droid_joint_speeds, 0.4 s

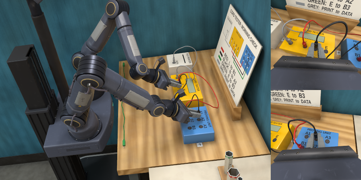R joints 13 26 4 116 145 15 1, 573 -215 95, 78 26 -57, 31 -95 0, 11. L joints -24 45 18 112 72 -62 127, 524 6 95, 81 14 -58, 17 -98 0, 11. Torso joints 493. Camera 397 -1169 1003, -6 79 -61, 99 -3 -13

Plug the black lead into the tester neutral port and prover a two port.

[-0.03, 0.09, -0.08, 0.01, 0.03, 0.11, -0.05, 1.00, 0.00, 0.09, -0.03, 0.00, -0.09, -0.01, 0.10, 1.00, 0.000]
